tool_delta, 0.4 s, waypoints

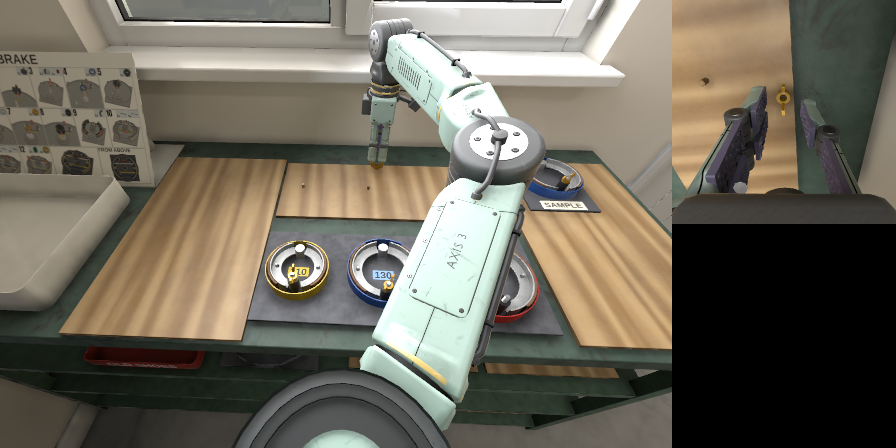R 107 427 639, 0 100 0, 12 0 99, 32. Base. Camera 493, 0 74 67, 100 0 0

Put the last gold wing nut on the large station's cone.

R497500536500500501468 B500500500
